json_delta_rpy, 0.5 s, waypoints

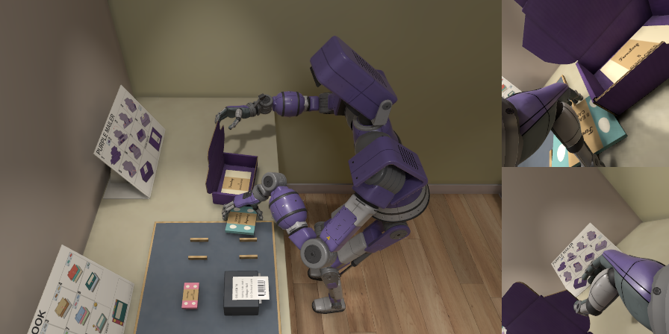R 557 -293 1003, 42 90 -14, 91 -42 6, 44, tips 15 17 124, 21 76 126, 4 77 125, -12 77 122. L 470 83 862, 4 21 -98, -99 12 -2, 96, tips 15 22 117, 21 -115 120, 4 -116 120, -13 -116 116. Base. Camera 447 903 2048, 0 -67 -74, -100 -1 1

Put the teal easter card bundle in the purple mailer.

{"right": {"thumb": {"thumb_x": 0.2, "thumb_y": 0.2, "thumb_z": -0.1}, "index": {"index_x": 0.5, "index_y": 0.3, "index_z": 0.0}, "ring": {"ring_x": -0.2, "ring_y": -0.7, "ring_z": 0.0}}, "left": {"position": {"x": 0.1, "y": -0.1, "z": 0.3}, "grip": 0.97, "thumb": {"thumb_x": 0.4, "thumb_y": -10.7, "thumb_z": 4.9}, "index": {"index_x": -0.1, "index_y": 17.4, "index_z": 6.7}, "middle": {"middle_x": 0.1, "middle_y": 9.1, "middle_z": 4.4}, "ring": {"ring_x": 0.0, "ring_y": 15.6, "ring_z": 5.8}}}
